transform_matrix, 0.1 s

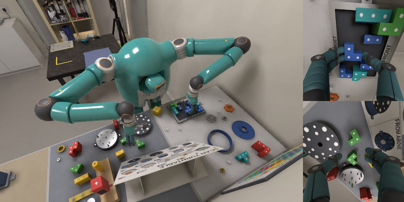R 356 -214 112, 1 0 -100, 88 -48 1, 56, tips 0 -37 146, 12 36 147, -12 36 147. L 286 196 44, -1 0 -100, -100 0 1, 39, tips 0 28 145, 12 -28 146, -12 -28 146. Base. Camera 697 -246 787, -59 25 -76, 41 91 -2
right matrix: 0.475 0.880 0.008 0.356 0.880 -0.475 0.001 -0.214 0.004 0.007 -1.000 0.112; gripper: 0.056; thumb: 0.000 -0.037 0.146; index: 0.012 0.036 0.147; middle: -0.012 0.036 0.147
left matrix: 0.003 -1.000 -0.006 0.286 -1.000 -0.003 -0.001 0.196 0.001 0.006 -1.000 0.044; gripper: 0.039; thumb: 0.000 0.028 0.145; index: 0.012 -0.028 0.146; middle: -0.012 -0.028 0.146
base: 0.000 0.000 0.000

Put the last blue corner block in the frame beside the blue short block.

right matrix: 0.475 0.880 0.007 0.356 0.880 -0.475 0.001 -0.214 0.004 0.006 -1.000 0.113; gripper: 0.057; thumb: 0.000 -0.038 0.146; middle: -0.012 0.037 0.147
left matrix: 0.006 -1.000 -0.005 0.286 -1.000 -0.006 -0.002 0.195 0.002 0.005 -1.000 0.043; gripper: 0.024; thumb: 0.000 0.018 0.143; index: 0.012 -0.019 0.144; middle: -0.012 -0.021 0.145
